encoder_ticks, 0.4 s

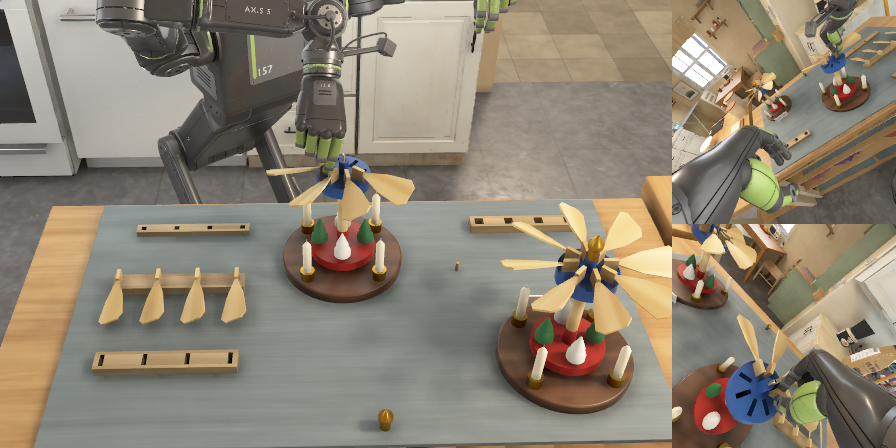R joints 136 27 -116 107 90 -89 96, 477 -146 224, -2 -14 -99, 89 -46 5, 0, tips 15 40 124, 18 55 125, 7 45 62, -10 43 56, -22 42 51. L joints 109 70 -57 115 106 -97 23, 360 269 310, 0 -1 -100, -87 49 0, 32, tips 15 -23 124, 24 -71 125, 6 -70 126, -10 -40 66, -21 -39 60. Torso joints 359. Base. Camera 1348 -704 1008, -63 42 -66, 55 83 0
3599,2352,726,3263,3067,1033,3136,0,15,40,124,18,55,125,7,45,62,-10,43,56,-22,42,51,3285,2847,1401,3362,3258,946,2311,32,15,-23,124,24,-71,125,6,-70,126,-10,-40,66,-21,-39,60,359,0,0,2048

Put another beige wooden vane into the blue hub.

3578,2474,755,3313,3003,1199,2846,0,19,63,114,20,32,114,7,45,62,-10,43,56,-21,42,51,3285,2848,1401,3363,3258,946,2311,33,15,-23,124,24,-71,125,6,-71,126,-10,-40,66,-22,-39,59,359,0,0,2048
